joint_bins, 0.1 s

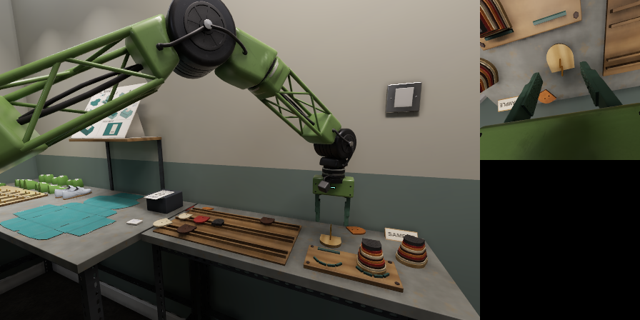R joints 7 55 69 0 56 144, 1052 -116 70, 0 0 -100, -50 87 0, 70. Torso joints 592. Base. Camera 461 -479 357, 56 81 -14, 82 -57 -2

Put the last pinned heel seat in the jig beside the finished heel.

128 129 130 128 125 128 171 128 128 128 128
